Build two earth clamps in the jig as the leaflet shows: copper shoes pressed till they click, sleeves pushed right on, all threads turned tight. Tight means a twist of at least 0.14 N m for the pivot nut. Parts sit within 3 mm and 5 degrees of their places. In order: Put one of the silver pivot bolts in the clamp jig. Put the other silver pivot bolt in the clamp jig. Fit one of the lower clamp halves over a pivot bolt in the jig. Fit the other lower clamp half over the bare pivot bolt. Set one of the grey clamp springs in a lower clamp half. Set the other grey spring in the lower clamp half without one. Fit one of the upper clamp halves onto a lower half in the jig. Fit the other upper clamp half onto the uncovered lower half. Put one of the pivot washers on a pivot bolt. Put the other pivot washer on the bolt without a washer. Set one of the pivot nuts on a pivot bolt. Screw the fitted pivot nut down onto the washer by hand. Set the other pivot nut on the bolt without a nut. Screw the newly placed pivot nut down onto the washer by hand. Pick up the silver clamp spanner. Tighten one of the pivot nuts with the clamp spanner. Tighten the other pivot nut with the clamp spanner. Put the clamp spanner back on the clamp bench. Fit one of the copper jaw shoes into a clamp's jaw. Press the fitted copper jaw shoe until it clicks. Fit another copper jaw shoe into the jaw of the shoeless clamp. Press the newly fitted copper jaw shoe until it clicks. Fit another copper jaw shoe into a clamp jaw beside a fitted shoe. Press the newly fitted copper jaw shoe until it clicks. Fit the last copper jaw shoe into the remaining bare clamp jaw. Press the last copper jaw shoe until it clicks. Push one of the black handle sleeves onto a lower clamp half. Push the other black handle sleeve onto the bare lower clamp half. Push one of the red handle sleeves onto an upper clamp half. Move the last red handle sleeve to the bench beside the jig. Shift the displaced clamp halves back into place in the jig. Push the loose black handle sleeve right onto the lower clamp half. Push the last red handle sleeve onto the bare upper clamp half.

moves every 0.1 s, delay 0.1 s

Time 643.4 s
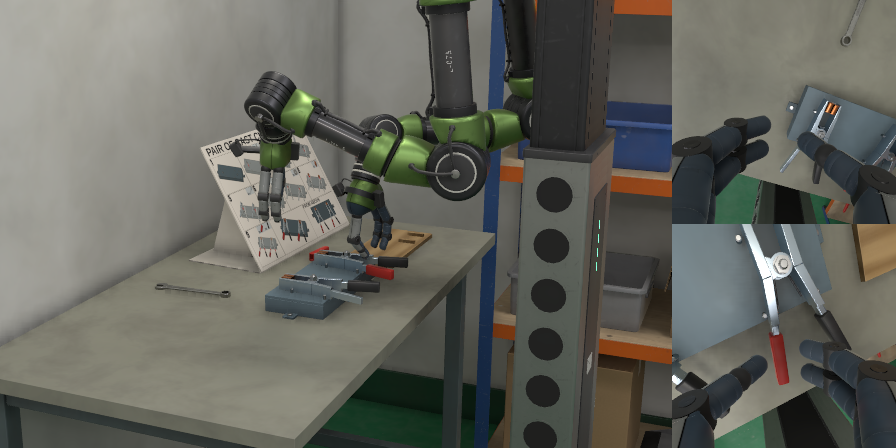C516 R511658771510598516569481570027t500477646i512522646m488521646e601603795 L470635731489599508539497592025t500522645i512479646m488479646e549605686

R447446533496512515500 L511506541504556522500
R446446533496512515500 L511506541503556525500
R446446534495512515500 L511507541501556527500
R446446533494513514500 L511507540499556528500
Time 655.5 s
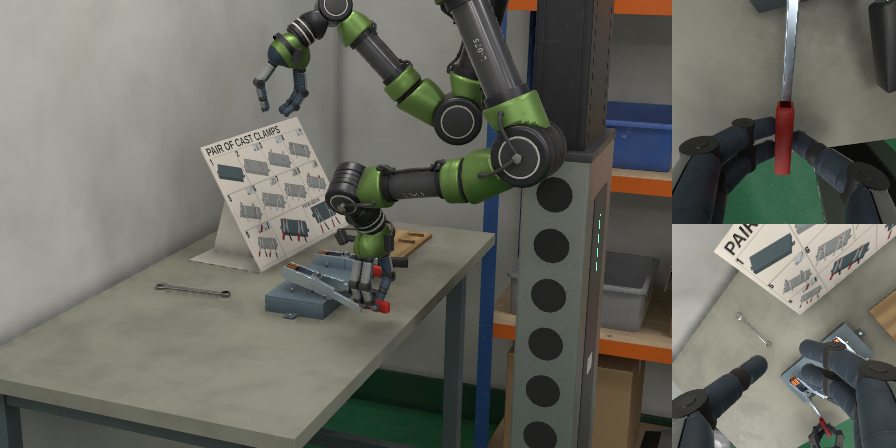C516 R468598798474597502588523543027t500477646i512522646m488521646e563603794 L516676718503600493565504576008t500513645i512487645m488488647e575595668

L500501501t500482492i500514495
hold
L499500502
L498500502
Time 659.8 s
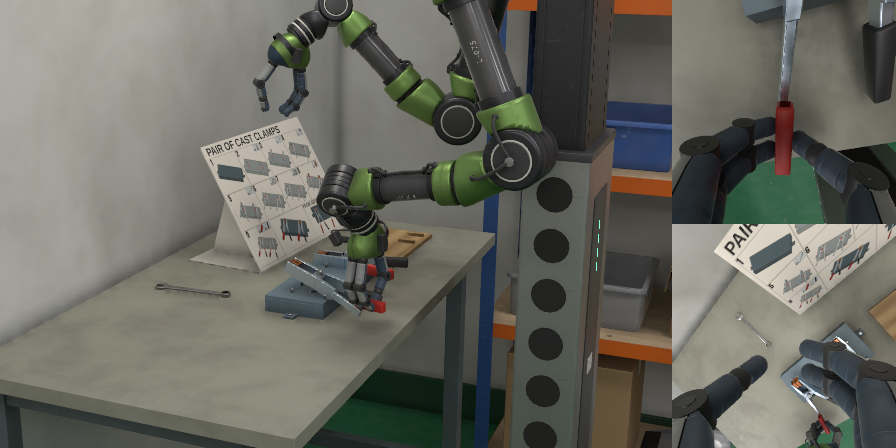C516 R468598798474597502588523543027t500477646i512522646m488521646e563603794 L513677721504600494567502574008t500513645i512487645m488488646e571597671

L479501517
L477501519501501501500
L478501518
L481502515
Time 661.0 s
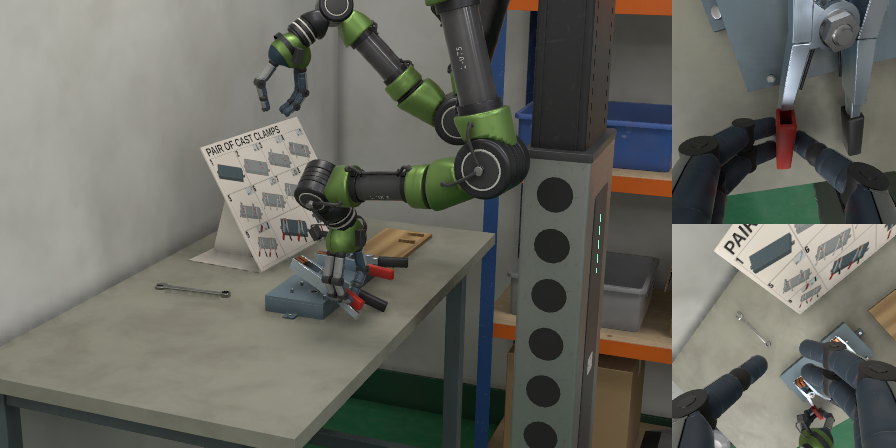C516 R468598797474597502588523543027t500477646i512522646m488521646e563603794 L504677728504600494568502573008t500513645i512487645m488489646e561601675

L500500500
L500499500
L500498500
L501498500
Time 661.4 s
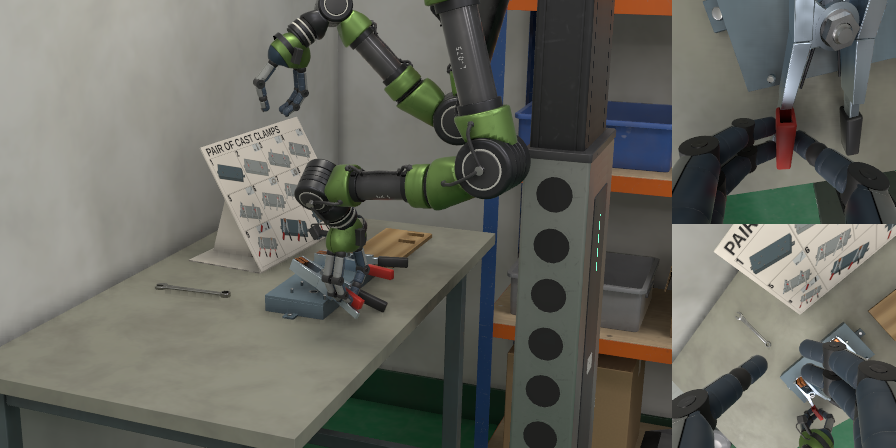C516 R468598798474597502588523543027t500477646i512522646m488521646e563603794 L504676728503600494568502573008t500513645i512487645m488489646e562601675

L501497500
L501496500
L502495499t500481491m500516493
L502494499
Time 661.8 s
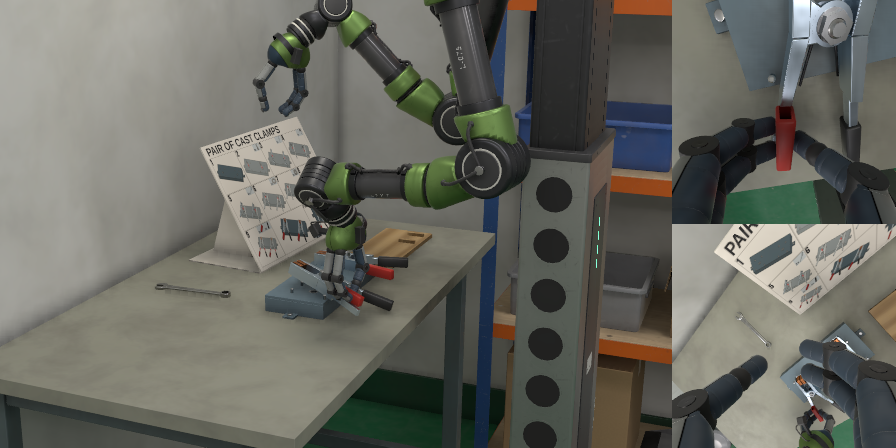C516 R468598798474597502588523543027t500477646i512522646m488521646e563603794 L504675728503600494568502573008t500513645i512486645m488489646e562601674

L502494499
L502494499
L503493499
L503492499
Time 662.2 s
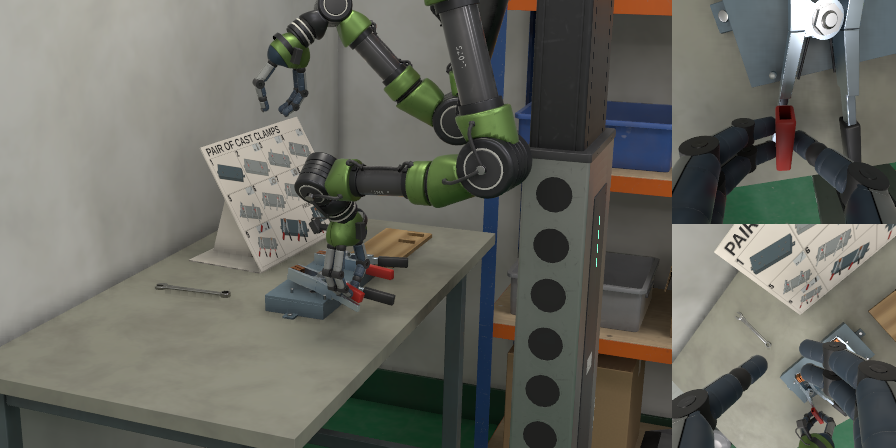C516 R468598798474597502588523543027t500477646i512522646m488521646e563603794 L504673728503600494568502573008t500513645i512486645m488489646e563600674

L503490499
L503488499
L503486499
L503484499
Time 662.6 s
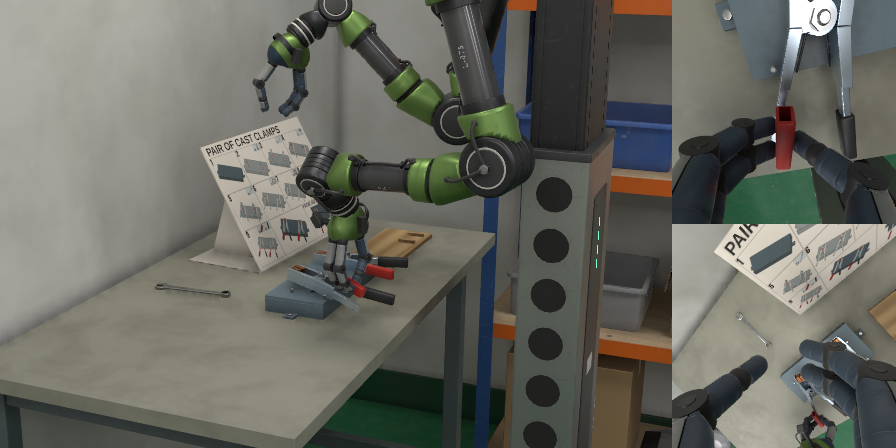C516 R468598798474597502588523543027t500477646i512522646m488521646e563603794 L505669728503600494568502573008t500513645i512486645m488489646e564600673

L503483499
L503484499
L502487499
L502491499
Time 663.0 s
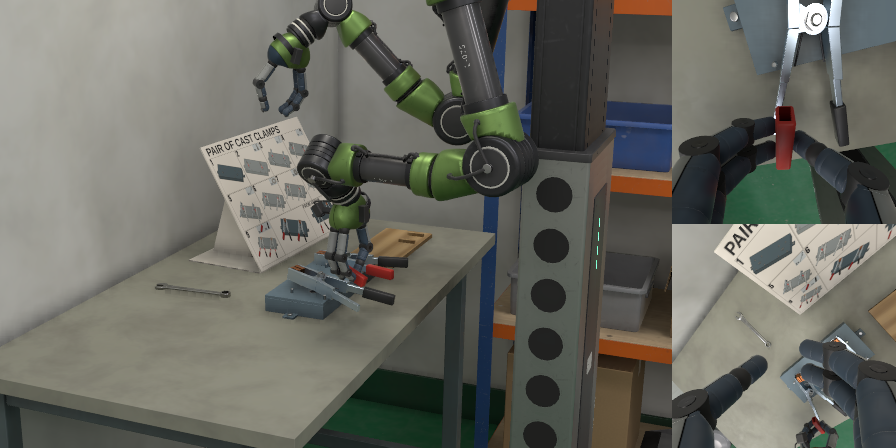C516 R468598798474597502588523543027t500477646i512522646m488521646e563603794 L506664727503600494568502573008t500513645i512486645m488489646e565599673

hold
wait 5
L501500501
hold
hold
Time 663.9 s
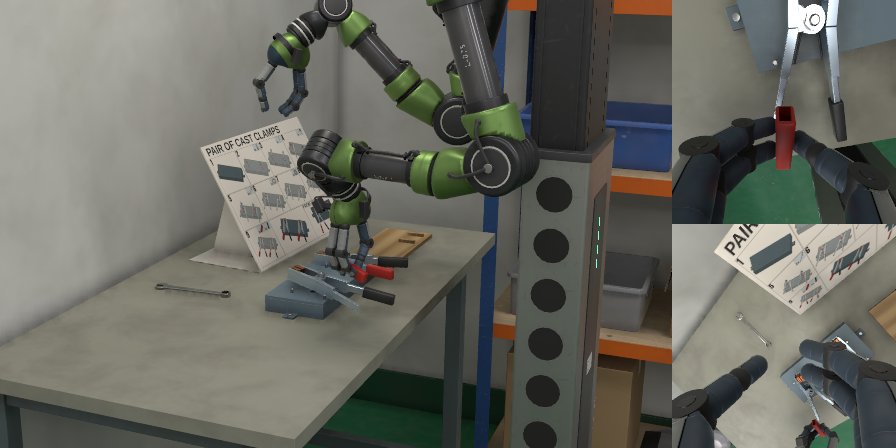C516 R468598798474597502588523543027t500477646i512522646m488521646e563603794 L506663727503600494568502573008t500513645i512486645m488489646e565599672

hold
L498499496500499500500t500482492i500513495m500515494
L492500492500498501500t500485493i500511496m500513495
L483500485501496501500t500487494i500510496m500511496
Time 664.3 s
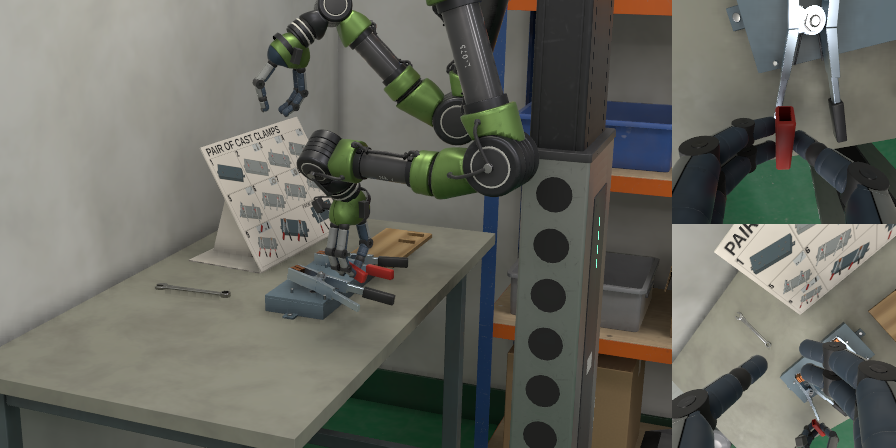C516 R468598798474597502588523543027t500477646i512522646m488521646e563603794 L505663726503600494567502574009t500513645i512486646m488488646e565599673

L475502478501495501500t500488495i500509497m500510496
L467506472502494501500t500489496i500508497
L462512468502493502500t500490496m500510496
L461519467502492502500i500508497
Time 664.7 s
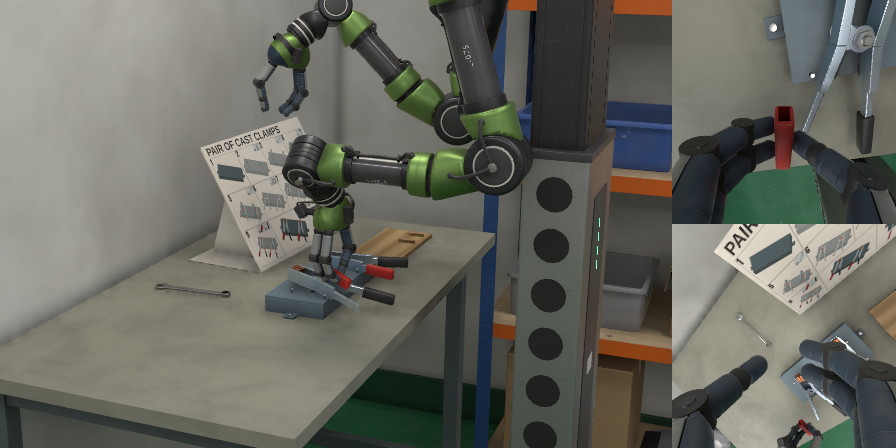C516 R468598798474597502588523543027t500477646i512522646m488521646e563603794 L494665718503600497562500578009t500513645i512486646m488488646e564601682

L462525468502492502500t500491497m500509497
L468529472501493502500i500507498
L475529478501495502500
L484525485
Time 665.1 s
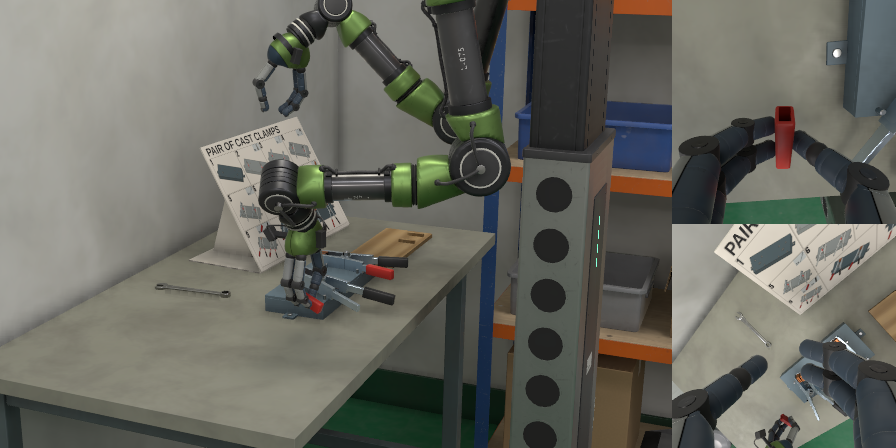C516 R468598798474597502588523543027t500477646i512522646m488521646e563603794 L482674709501600500555499583009t500513645i512486646m488488647e557603689

L490519491500498501500i500507497m500508497
L496516496
L499514499t500491497
L501512500
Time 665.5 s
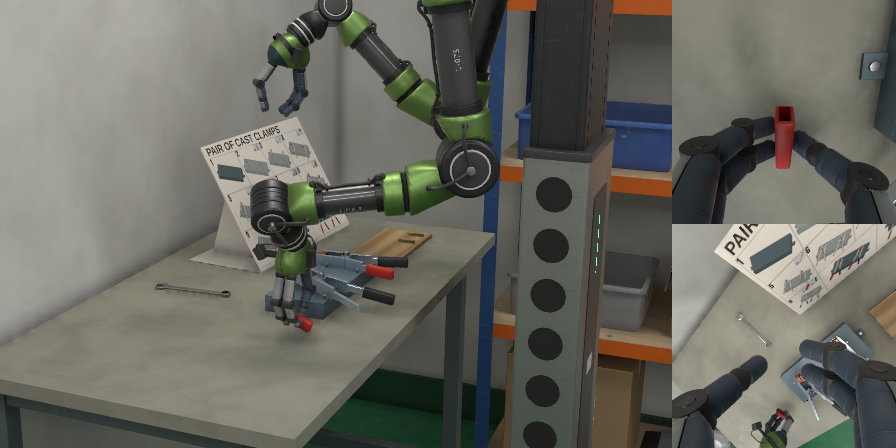C516 R468598798474597502588523543027t500477646i512522646m488521646e563603794 L479681707500600500554500584009t500513645i512486646m488488647e553604690

L501510500
L501507500
L501506500
L501506500
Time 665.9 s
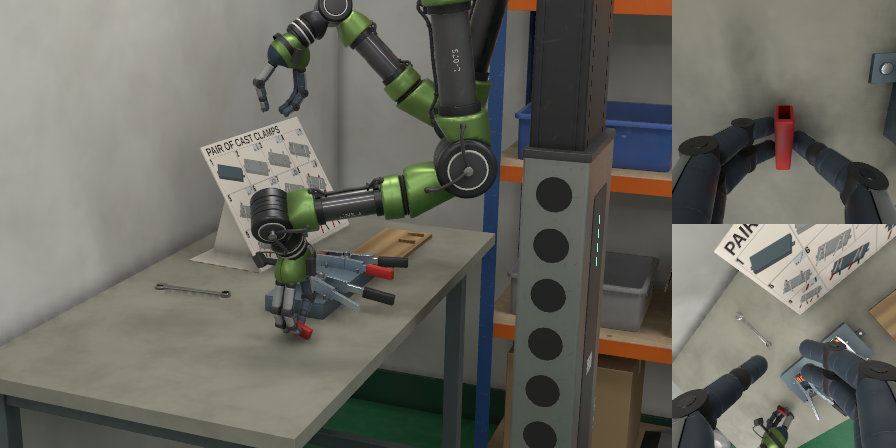C516 R468598798474597502588523543027t500477646i512522646m488521646e563603794 L479684707500600500554500584009t500513645i512486646m488488646e553604690

L501506500
L501505500
L502504499
L502503499
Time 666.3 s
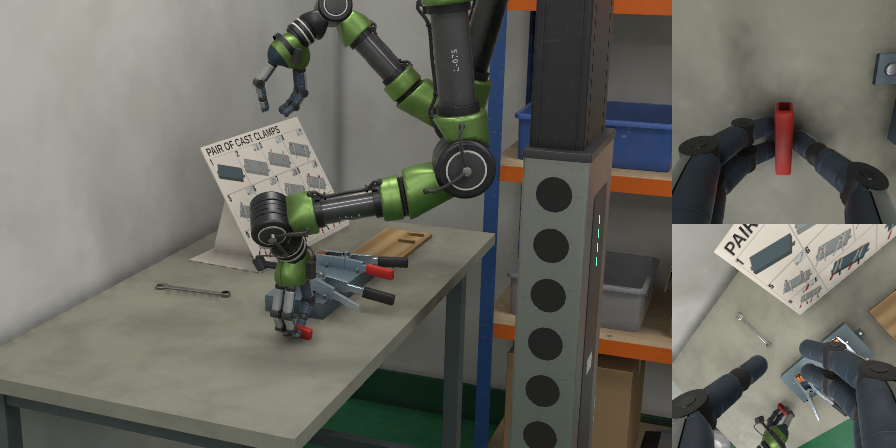C516 R468598798474597502588523543027t500477646i512522646m488521646e563603794 L479685707501600500554500584009t500513645i512486646m488488646e552604690

hold
L501502500
hold
hold
L501500500500500501500
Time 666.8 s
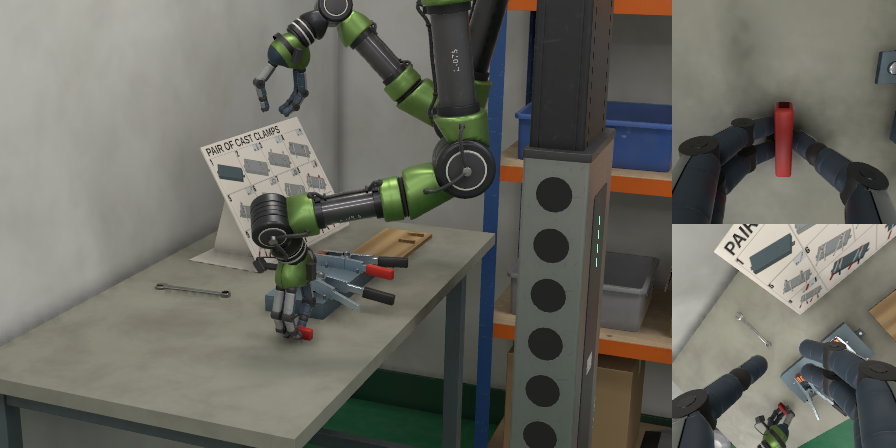C516 R468598798474597502588523543027t500477646i512522646m488521646e563603794 L479686707501600500554500584009t500513645i512486646m488488646e552604690

Lt500493497i500505498m500505498
L501499500t500498499i500502499m500502499
Lt500501500i500499500m500499500
Lt500502500i500498500m500498500
Lt500503500i500497500m500497500
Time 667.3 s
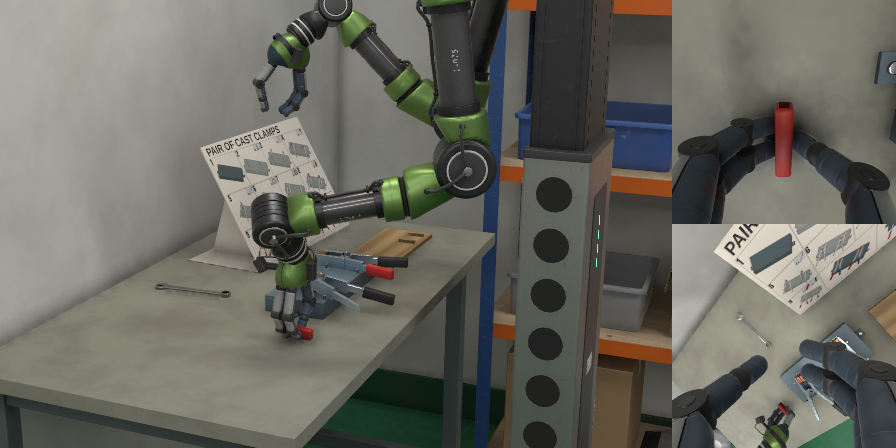C516 R468598798474597502588523543027t500477646i512522646m488521646e563603794 L479685707500600500554500584012t500515646i512485646m488487646e552604690

Lt500504500i500496500m500496500
Lt500508500i500494500m500493500
Lt500506500i500496500
hold
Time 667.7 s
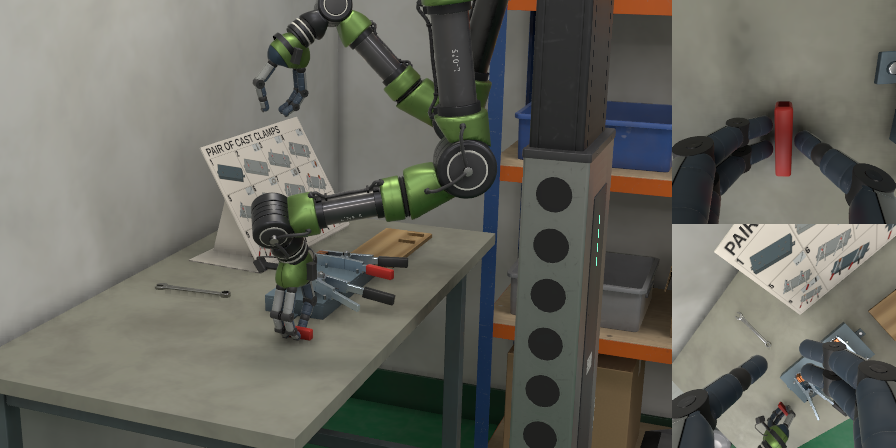C516 R468598798474597502588523543027t500477646i512522646m488521646e563603794 L479685707500600500554500584025t500522646i512479646m488480646e552604690

Lm500498500
hold
L501496500
L501491500t500504500i500495500m500495500
L501481500t500513500i500487500m500487500
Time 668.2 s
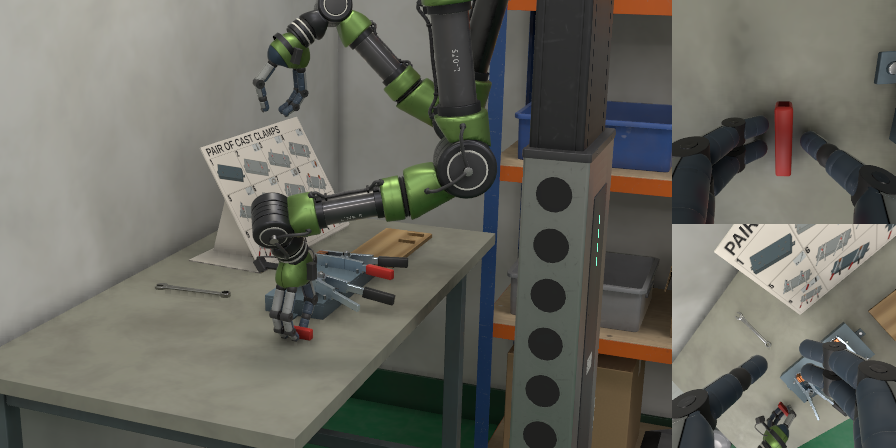C516 R468598798474597502588523543027t500477646i512522646m488521646e563603794 L479685707500600500554500584027t500523646i512478646m488478646e553604690

L501473501t500514500i500485500m500485500
L502466505t500511500
L504463512500500501500
L507464526501501503500
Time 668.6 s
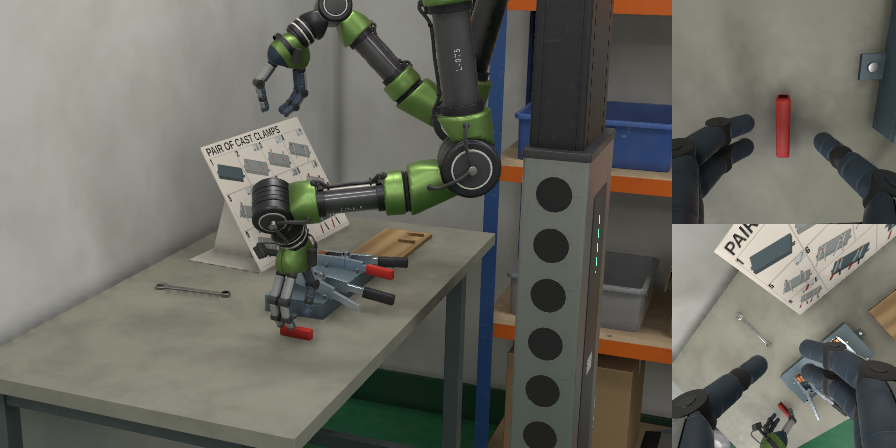C516 R468598798474597502588523543027t500477646i512522646m488521646e563603794 L479676708500600500554500584055t500537646i512464646m488464646e556603689

L512468539502501504500
L516475553503502506500
L518482562503502507500
L519491566504502507500
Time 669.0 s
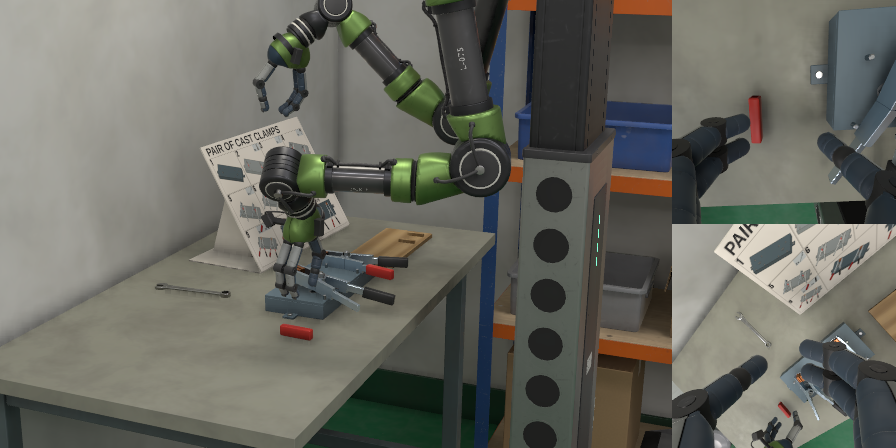C516 R468598798474597502588523543027t500477646i512522646m488521646e563603794 L484665724493600502555502583058t500538646i512463646m488463646e560602683

L518497564504501507500
L515501553504501505500
L512502541503501504500
L508502526
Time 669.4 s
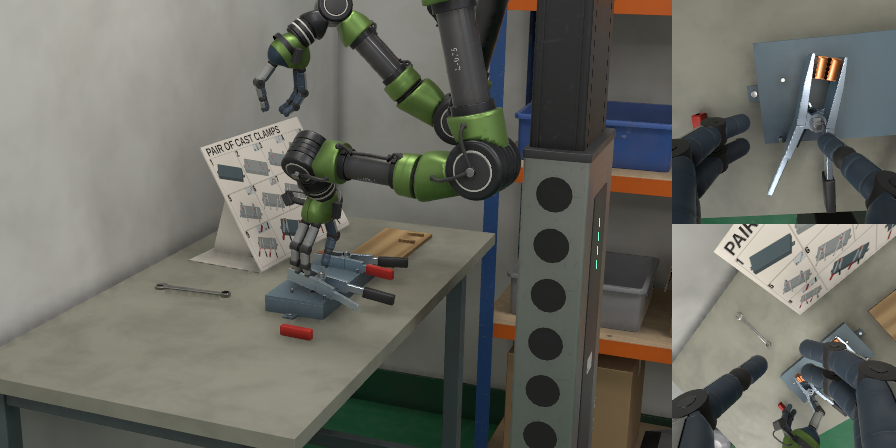C516 R468598798474597502588522543027t500477646i512522646m488521646e563603794 L489664742487599505556503583058t500538646i512463646m488463646e557602675

L505501515502501502500
L503501507
hold
hold
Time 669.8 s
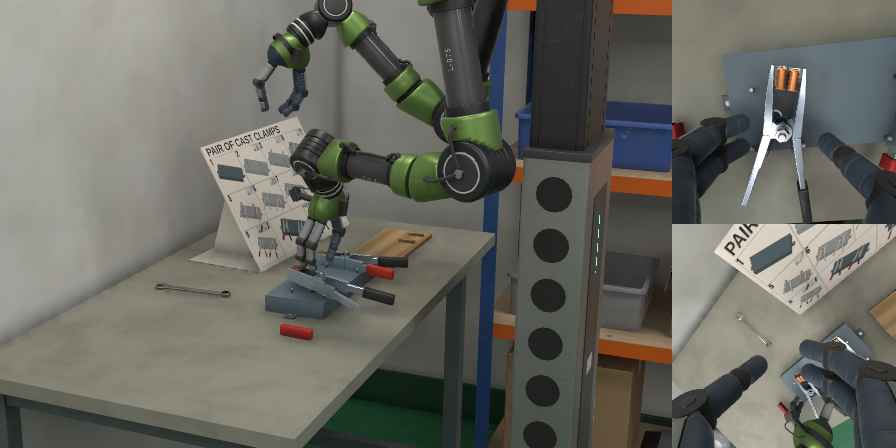C516 R468598798474597502588523543027t500477646i512522646m488521646e563603794 L490665747485599506557503582058t500538646i512463646m488463646e555602674

hold
L500504499
L499509499
L499515498
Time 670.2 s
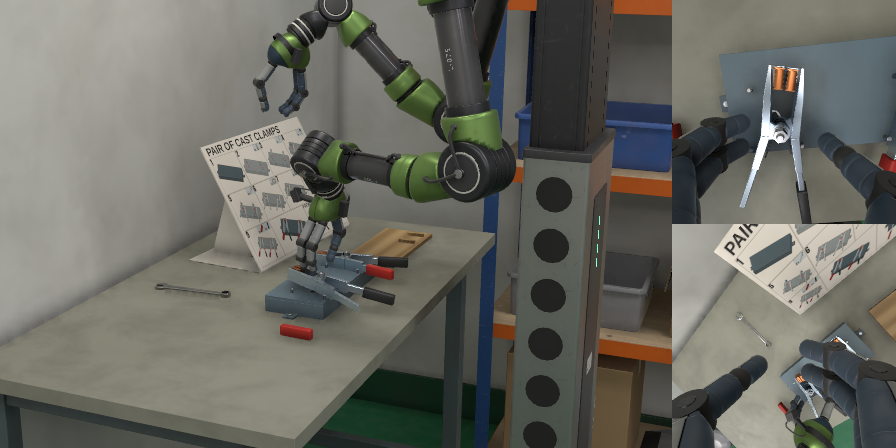C516 R468598798474597502588523543027t500477646i512522646m488521646e563603794 L490667747485599507557503582058t500538646i512463646m488463646e555602675

L499517498
L500518499
L500516500
L501512500
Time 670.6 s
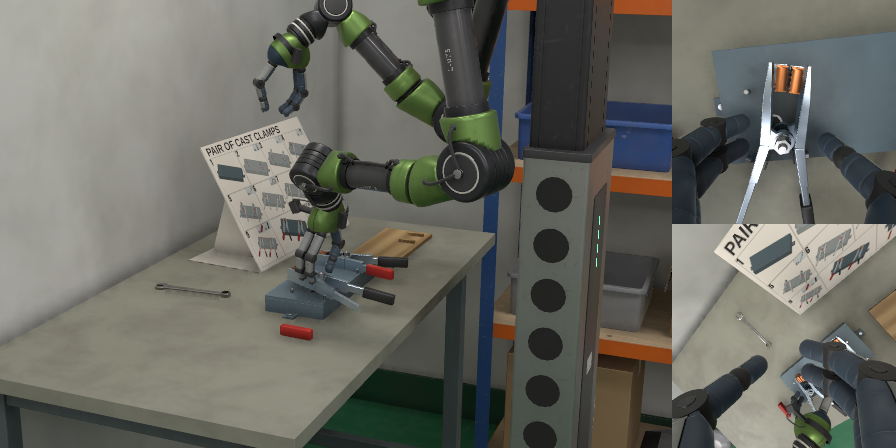C516 R468598798474597502588523543027t500477646i512522646m488521646e563603794 L490672747485599507557503582058t500538646i512463646m488463646e555602675

L501509499
hold
hold
L501500500
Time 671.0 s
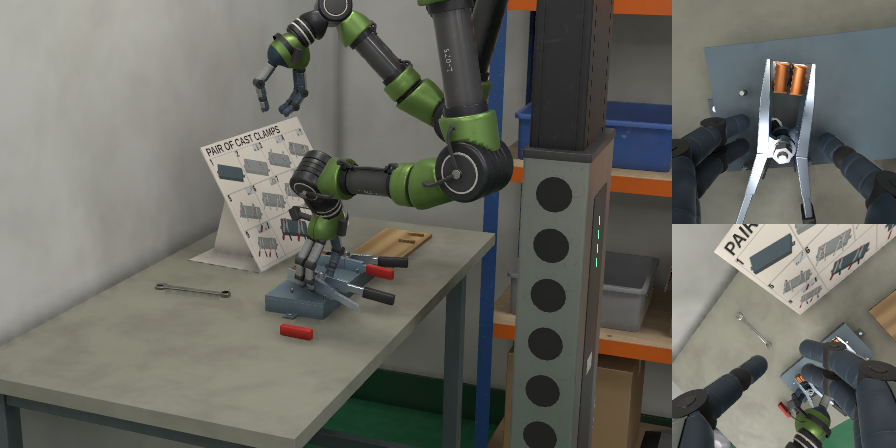C516 R468598798474597502588523543027t500477646i512522646m488521646e563603794 L490674747485599507557503582058t500538646i512463646m488463646e555603676

Lt500496500i500504501m500504501
Lt500495500m500505501
Lt500495500i500505500m500505500
Lt500495500i500505500m500506500
Lt500495500i500505500m500506500
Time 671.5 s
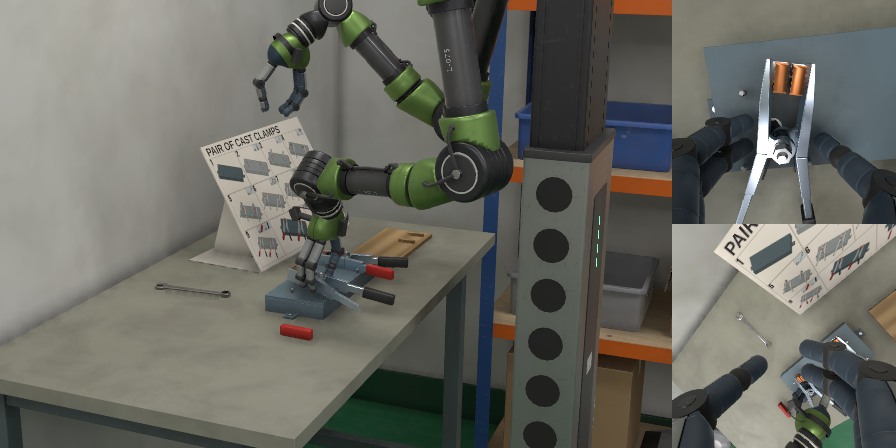C516 R468598798474597502588523543027t500477646i512522646m488521646e563603794 L490674747485599507557503582049t500533646i512467647m488468647e555603676

Lt500494500i500505500m500505500
Lt500494500i500505500m500506500
Lt500494500i500505500m500500499
Lt500498499i500501499m500502499
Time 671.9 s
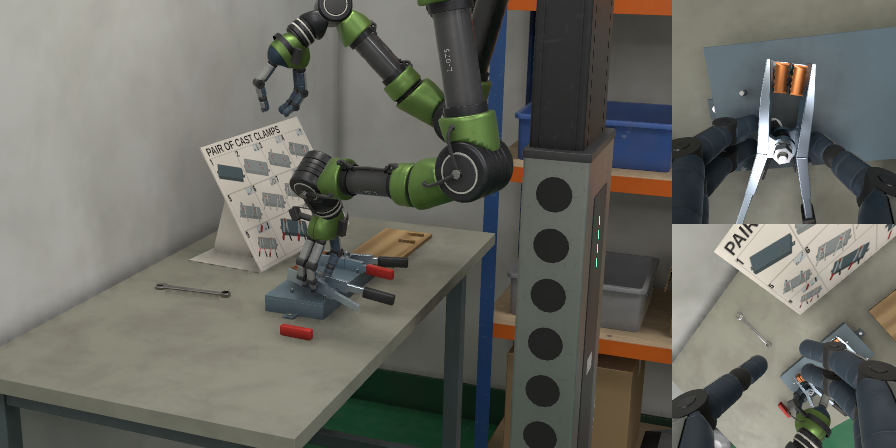C516 R468598798474597502588523543027t500477646i512522646m488521646e563603794 L490674747485599507557503582039t500527646i512472647m488471647e555603676

Lt500491497i500507498m500508498
Lt500480493i500515496m500517496
Lt500471487i500524492m500525492
Lt500469486i500525491m500526491
Li500525491m500526491
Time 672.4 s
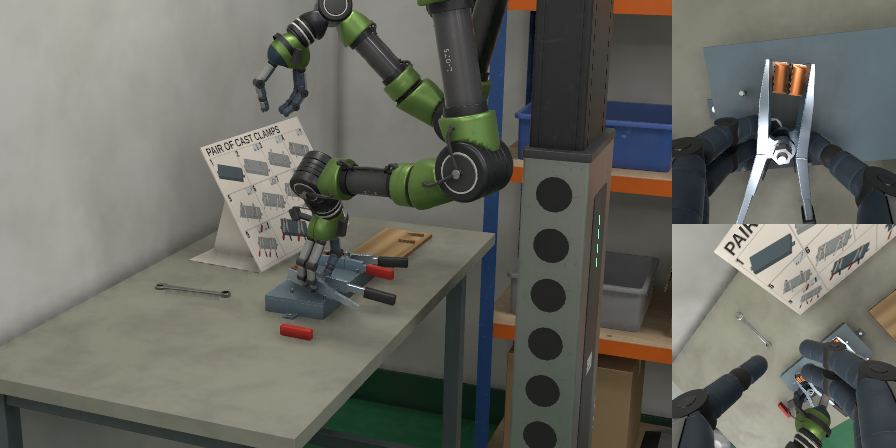C516 R468598798474597502588523543027t500477646i512522646m488521646e563603794 L490675747485599507557503582035t500525645i512473646m488472646e554603676

Lm500527491
hold
hold
hold
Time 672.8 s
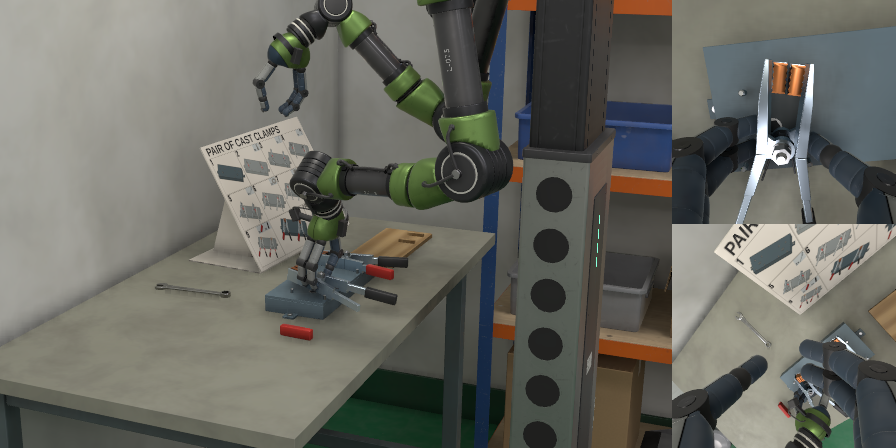C516 R468598798474597502588523543027t500477646i512522646m488521646e563603794 L490675747485599507557503582035t500525645i512473646m488472647e554603676

hold
hold
hold
hold
hold
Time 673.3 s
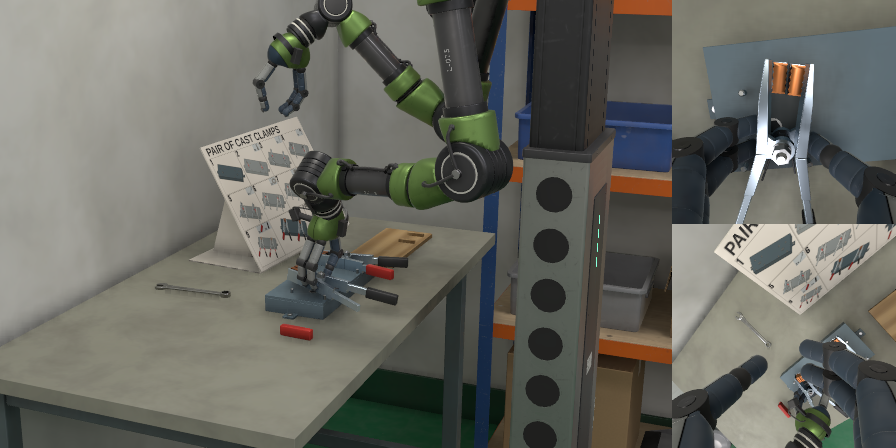C516 R468598798474597502588523543027t500477646i512522646m488521646e563603794 L490675747485599507557503582035t500525645i512473646m488472647e554603676

hold
hold
hold
hold
Lt500471487
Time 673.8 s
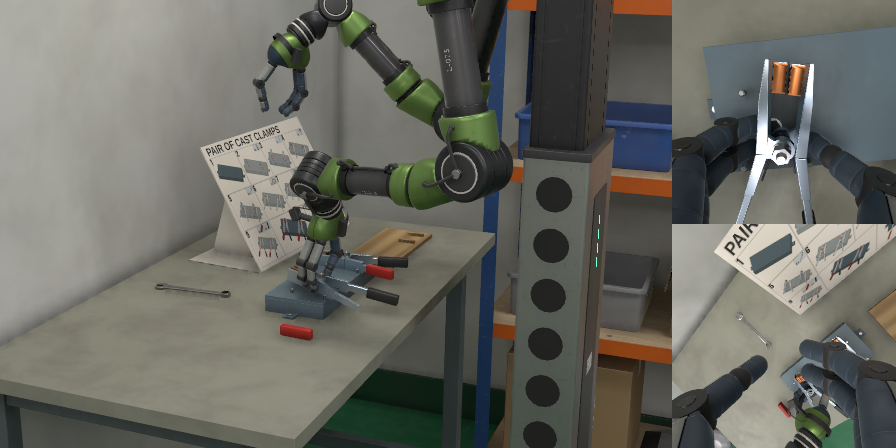C516 R468598798474597502588523543027t500477646i512522646m488521646e563603794 L490675747485599507557503582035t500525645i512473646m488472647e554603676

hold
hold
hold
hold
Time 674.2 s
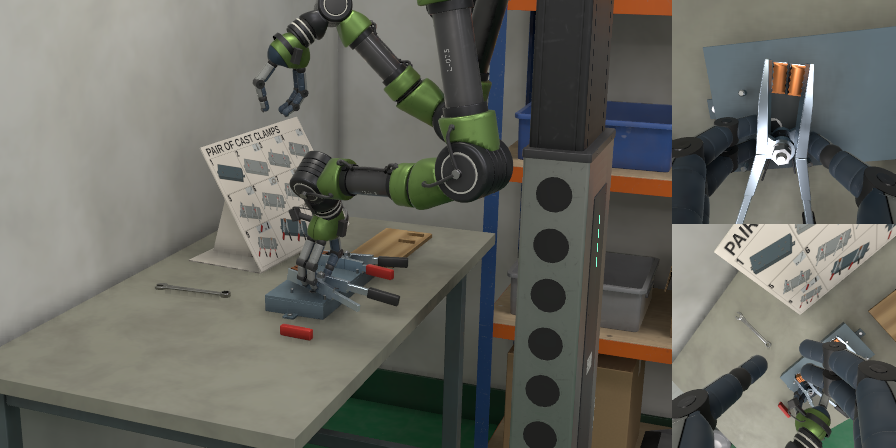C516 R468598798474597502588523543027t500477646i512522646m488521646e563603794 L490675747485599507557503582035t500525645i512473646m488473646e554603676

hold
Li500526491
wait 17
L500498500499500498500
L500497500498500496500
L499496501497500494500
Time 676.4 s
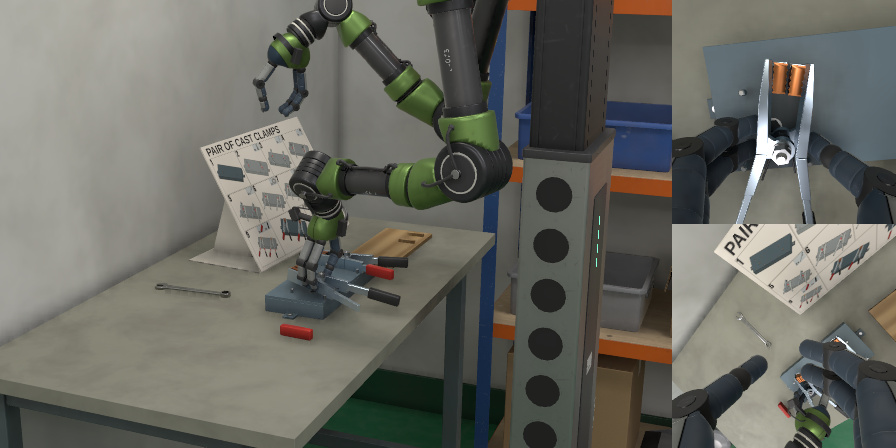C516 R468598798474597502588523543027t500477646i512522646m488521646e563603794 L490675747488599505557503582035t500525645i512473646m488473647e554603676

L498495501497500492500
L498495502497500491500t500471488
L498495501497499491500m500527490
L498495500497498494500
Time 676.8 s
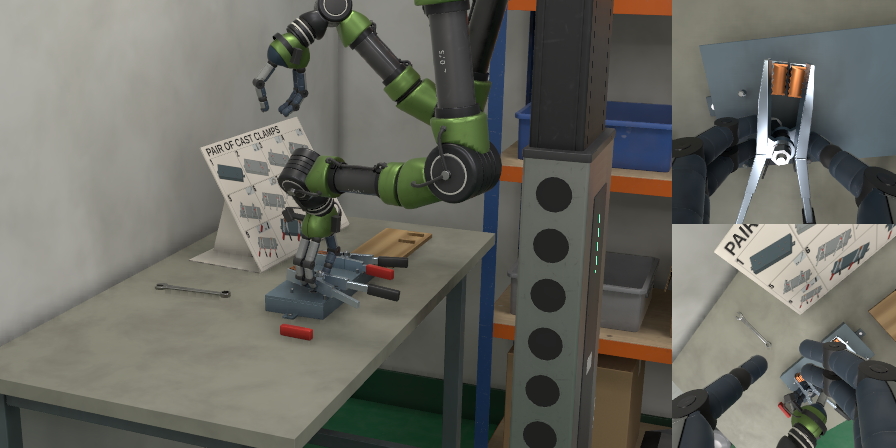C516 R468598798474597502588523543027t500477646i512522646m488521646e563603794 L489674747497600502557501582035t500525645i512473646m488472647e549604680

L498496499498495496500
L497497498499493498500
L496498497500490499500
L496498497500489500500
